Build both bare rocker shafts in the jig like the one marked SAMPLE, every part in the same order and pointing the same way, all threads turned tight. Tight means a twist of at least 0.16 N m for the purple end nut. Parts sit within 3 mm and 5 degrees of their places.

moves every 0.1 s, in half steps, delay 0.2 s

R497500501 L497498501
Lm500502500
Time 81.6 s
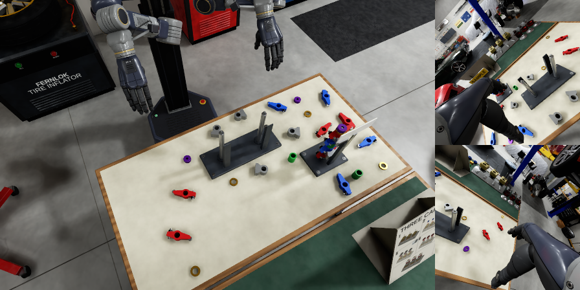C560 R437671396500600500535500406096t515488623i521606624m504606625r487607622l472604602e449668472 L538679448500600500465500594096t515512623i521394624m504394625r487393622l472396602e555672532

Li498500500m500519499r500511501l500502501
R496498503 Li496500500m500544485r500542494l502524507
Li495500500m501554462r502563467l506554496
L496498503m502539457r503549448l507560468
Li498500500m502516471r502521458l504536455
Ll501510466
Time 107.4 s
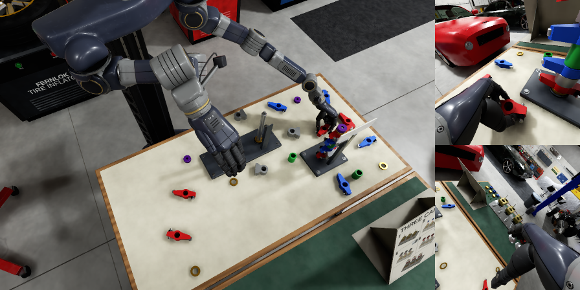C560 R501644330500600500574500433096t515488623i521606624m504606625r487607622l472604602e476645399 L619767426493588453401501515018t515477624i516432626m506456569r490460561l479460555e532697492

L479458497t502488497i502511497m500500497r499499498l500499498
L467454495500504500500t501487497i502513497
L453444491500504500500t501485497i502514497m500499498r500499499l500499499
L439430489502506501500t501484496i502516496r500499499l500499499
L425420486502508501500t501483496i502517496m500499499e490478553
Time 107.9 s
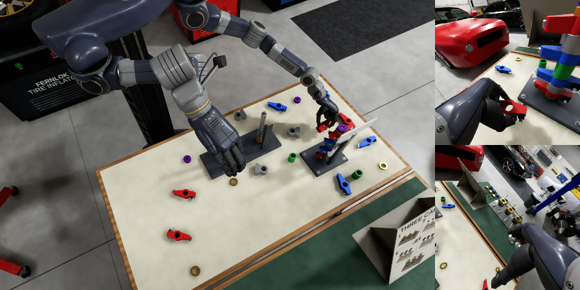C560 R501644330500600500574500433096t515488623i521606624m504606625r487607622l472604602e476645399 L614755425493588454401501517018t515477624i515432625m506456564r490459557l479459552e532693504

L416414487500510500500i503517495r500499499e489478550
L412412485500510500500r500499499e488482543
L408414483502510501500e493480534
L407416480501510503500e496478527
L403416481499512502500e499476521
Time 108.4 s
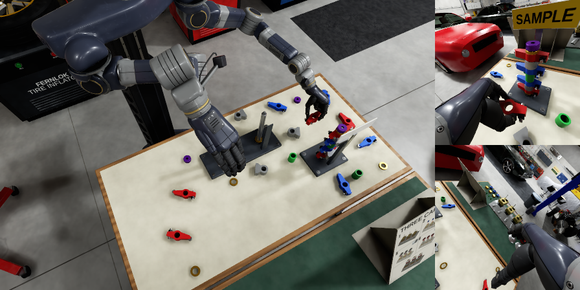C560 R501644330500600500574500433096t515488623i521606624m504606625r487607622l472604602e476645399 L593734421490589455403501524018t515477624i516432625m506455563r490458556l478459551e528688517

L400418482500514500500e500478518
L397424480502514501500e506476510
L393430478502514501500e512474503
L389442476502516501500e513480495
L392454475501516503500e515484492
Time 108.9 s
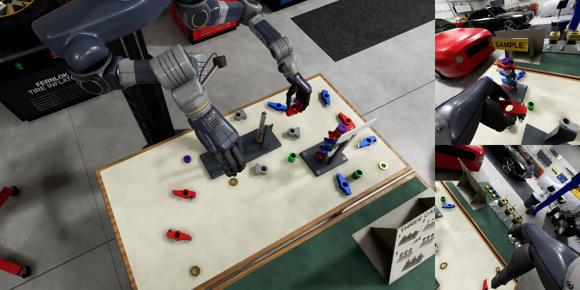C560 R501644330500600500574500433096t515488623i521606624m504606625r487607622l472604602e476645399 L567713416486589458406501534018t515477624i516432625m506455563r490458556l478459551e528682522

L406474480499514502500e510492487
L425494485500512500500e507502490
L453510491
L478514496
L490510498500502500500
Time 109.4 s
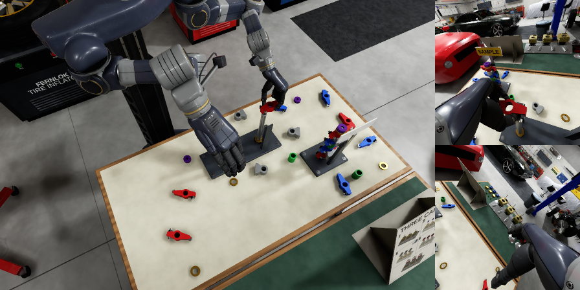C560 R501644330500600500574500433096t515488623i521606624m504606625r487607622l472604602e476646399 L543706411481590460411501545018t515477624i516432625m506455563r490458556l478459551e530681520

hold
hold
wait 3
L497498501
L499500502
hold
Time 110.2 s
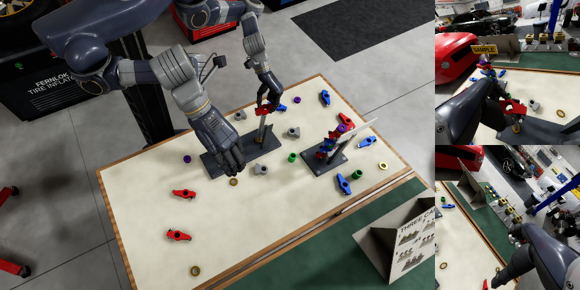C560 R501644330500600500574500433096t515488623i521606624m504606625r487607622l472604602e476646399 L542708411480590460411501545018t515477624i516432625m506455563r490458556l478459551e530682520

hold
hold
L494508499505504498500
L495518497511508496500
L496526498t502483496r499499500
L497530501
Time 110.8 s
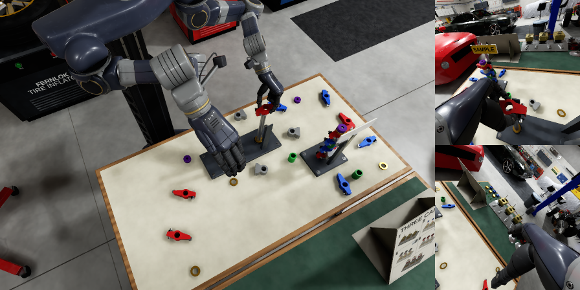C560 R501644330500600500574500433096t515488623i521606624m504606625r487607622l472604602e476646399 L542710411480591463412500547018t515477624i516432625m506455563r490458556l478459551e531681519

L497534501e489516504
L497542501e488518503
L497558501e481530502
L497574501e474538503
L497586501e471542502
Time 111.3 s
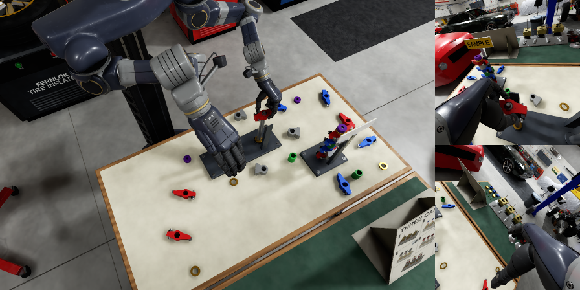C560 R501644330500600500574500433096t515488623i521606624m504606625r487607622l472604602e476646399 L542721411480592465413500549018t516477624i516432625m506455563r489457556l478459551e527687520

L497594501e467542500
L497596501e468542498
L497594501e469540494
L497582501e473536492
L497568501500498500500e476530491
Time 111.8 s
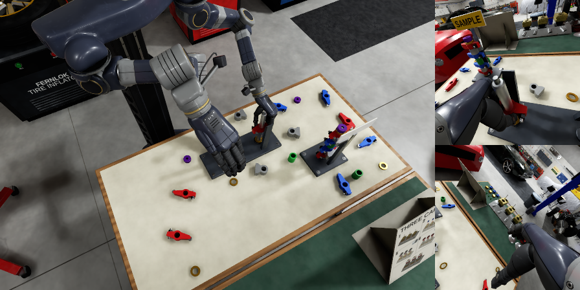C560 R501644330500600500574500433096t515488623i521606624m504606625r487607622l472604602e476646399 L542746411480592465413500549018t516477624i516432625m506455563r489457556l478459551e518698520

L497548501500496500500e480524491
L497530501501496498500e486518491
L497512501
L497502501
hold
